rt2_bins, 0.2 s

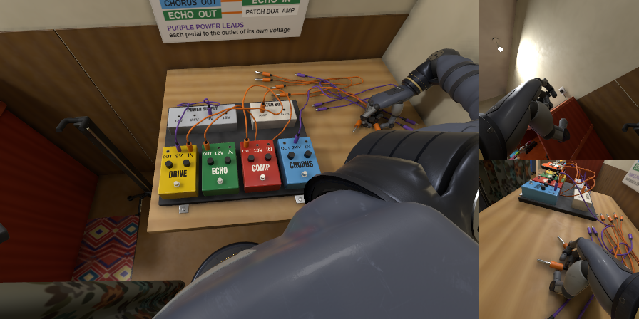R 196 -626 -4, -31 25 -92, 64 77 0, 13, tips 18 27 106, 17 67 107, 7 43 75, -10 41 66, -22 39 60. L 521 288 226, 86 0 -51, -51 0 -86, 33, tips 16 -14 110, 15 -80 110, 6 -43 74, -10 -40 66, -21 -39 60. Base. Head -35 60. Camera 103 -35 530, 40 -29 -87, -58 -82 0

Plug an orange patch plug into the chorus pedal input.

0 128 128 128 128 128 128 217 128 128 128 128 128 128 128 128 128 128 128 128 128 128 128 128 128 128 128 128 128 167 128 128 128 128 128 128 128 128 128 128 128 128 128 128 128 128 128 128 128 128
